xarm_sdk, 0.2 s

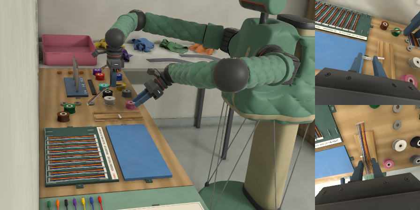R 770 -3 948, -1 -1 -100, 1 -100 1, 25. L 682 107 898, 77 1 -64, 1 -100 0, 32. Base. Camera 1077 1688 1545, -28 -89 -37, -96 26 9
right.set_servo_cartesian([770.2, -2.9, 948.3, 179.6, 0.4, 0.6])
right.set_gripper_position(193)
left.set_servo_cartesian([682.0, 107.3, 897.5, -179.8, -50.0, 0.3])
left.set_gripper_position(245)
base.move(0.0, 0.0, 0.0)

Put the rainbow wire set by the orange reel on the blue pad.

right.set_servo_cartesian([777.4, 65.7, 947.7, 179.7, -0.1, 0.1])
right.set_gripper_position(7)
left.set_servo_cartesian([680.3, 128.5, 910.9, -179.8, -49.9, 0.3])
left.set_gripper_position(0)
